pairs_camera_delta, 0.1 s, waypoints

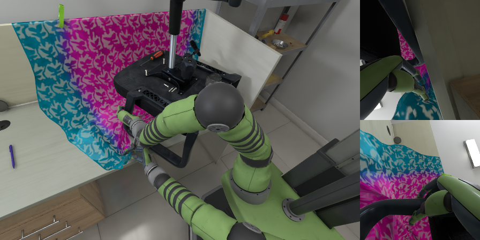R -248 -34 848, -10 -27 96, -84 -50 -23, 24, tips 20 21 149, 25 64 144, 5 56 142. L -266 167 815, -98 -7 20, -17 82 -54, 0, tips 18 -30 147, 23 -45 144, 8 -40 143. Camera 785, 11 -64 -76

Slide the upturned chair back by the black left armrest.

R: position x=-1 y=-9 z=-12 rotation rx=-0.6 ry=+0.1 rz=+0.9 grip=-15 thumb thumb_x=-3 thumb_y=+30 thumb_z=-3 index index_x=-4 index_y=-22 index_z=-9 middle middle_x=+1 middle_y=-7 middle_z=-4 | L: position x=+0 y=+1 z=-1 rotation rx=+0.0 ry=-0.1 rz=+0.0 thumb thumb_x=+0 thumb_y=-38 thumb_z=-7 index index_x=-6 index_y=+21 index_z=-11 middle middle_x=-3 middle_y=+11 middle_z=-6
